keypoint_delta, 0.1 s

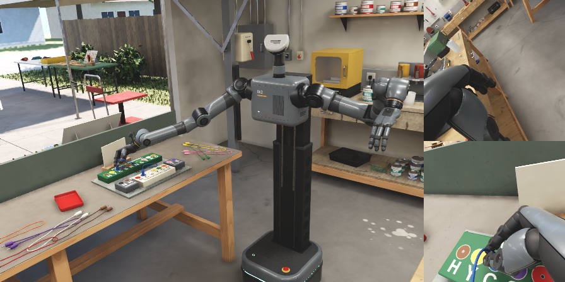R -588 799 1974, -33 67 -67, -81 17 56, 0, tips 19 37 124, 24 52 125, 6 44 65, -13 42 57. L 622 521 1369, -1 100 0, 67 0 74, 96, tips 17 13 122, 29 -106 123, 6 -107 125, -18 -107 121. Base. Camera 879, -2 33 94, 100 6 0

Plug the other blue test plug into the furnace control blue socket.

R505514503502502501502502501t500517495i499485494m500500499r500500500 L493498500502500499501501499 B500500500
